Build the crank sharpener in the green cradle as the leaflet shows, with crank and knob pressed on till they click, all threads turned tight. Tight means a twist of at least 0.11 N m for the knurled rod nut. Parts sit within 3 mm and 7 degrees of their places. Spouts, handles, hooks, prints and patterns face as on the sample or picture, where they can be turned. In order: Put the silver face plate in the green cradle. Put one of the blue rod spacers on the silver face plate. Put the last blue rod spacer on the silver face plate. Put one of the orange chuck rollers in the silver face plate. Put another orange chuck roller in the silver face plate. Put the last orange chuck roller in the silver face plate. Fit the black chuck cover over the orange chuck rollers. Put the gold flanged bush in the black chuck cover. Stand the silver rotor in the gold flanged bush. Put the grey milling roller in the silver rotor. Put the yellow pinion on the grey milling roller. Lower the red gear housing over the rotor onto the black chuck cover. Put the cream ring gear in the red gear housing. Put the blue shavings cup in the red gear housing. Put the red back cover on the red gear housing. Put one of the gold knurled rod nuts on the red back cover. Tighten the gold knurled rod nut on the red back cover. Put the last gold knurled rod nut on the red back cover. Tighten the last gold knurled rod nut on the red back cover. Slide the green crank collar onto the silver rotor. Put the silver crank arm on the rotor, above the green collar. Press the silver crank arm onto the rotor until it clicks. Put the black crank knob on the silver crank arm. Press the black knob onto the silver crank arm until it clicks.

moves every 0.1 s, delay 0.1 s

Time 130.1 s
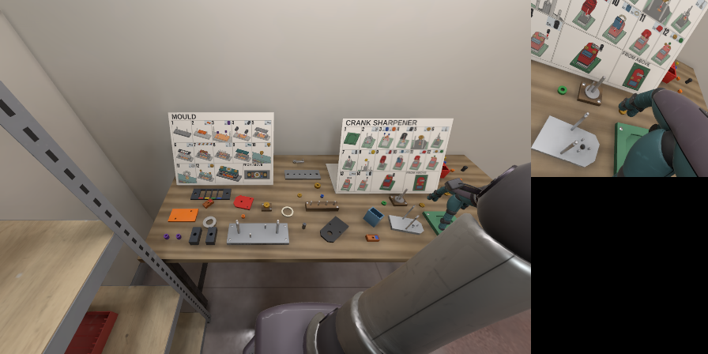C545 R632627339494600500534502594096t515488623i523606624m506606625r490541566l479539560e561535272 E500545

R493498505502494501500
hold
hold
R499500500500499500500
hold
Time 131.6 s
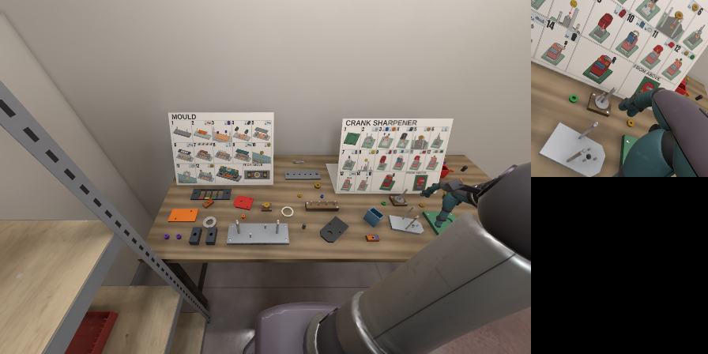C545 R630627341493600501525500597096t515488623i523606624m506606625r490541566l479539560e562536273 E500545

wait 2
R500502499t500510501i500486501m500489500
R500505499t500512501i500485501m500488500
Rt500513501m500488500
R500503499501500500500t500505500m500495500
Rt500505500i500498500
R499500499t501516500i500492500m500492499r500500497l500500498
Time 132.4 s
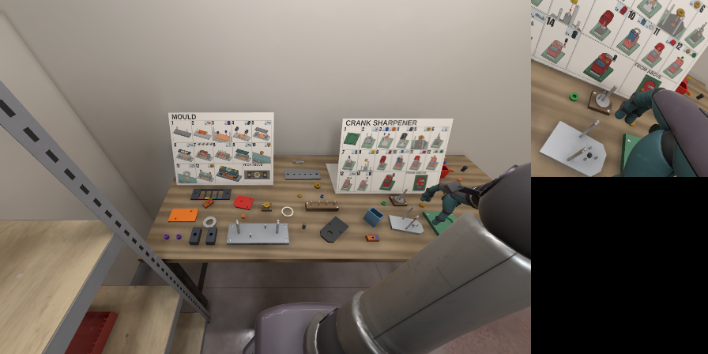C545 R630628341493600502525500597075t515501624i523591625m506593625r490541566l479539560e562536273 E500545

Rt500501500i501500500m500498500r500500499l501500500
hold
Rr500500501l500500501
R499501500i500502500
R498509504
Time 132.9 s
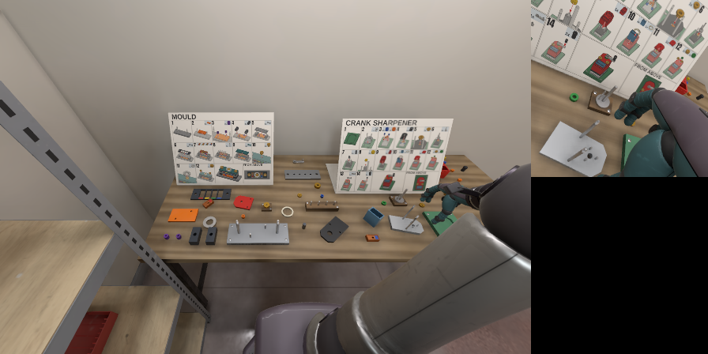C545 R630628341493600502525499597071t515504624i524590625m506590625r490540566l479539559e563536273 E500545

R496519507499499500500
R496530507
R497536504
R498540501
R499540500
